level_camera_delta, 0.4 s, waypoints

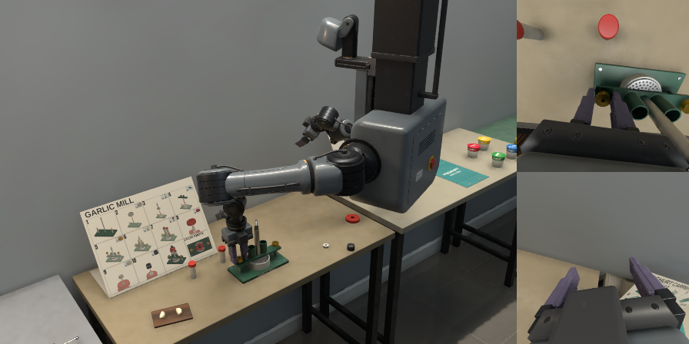R 159 778 1989, -34 58 74, 52 -54 66, 94. L -108 1026 1488, 0 100 0, 85 0 53, 31. Base. Camera 1919, -2 43 90, 100 4 0

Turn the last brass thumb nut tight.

R500501500500500500500 L500501500499392499500 B500500500
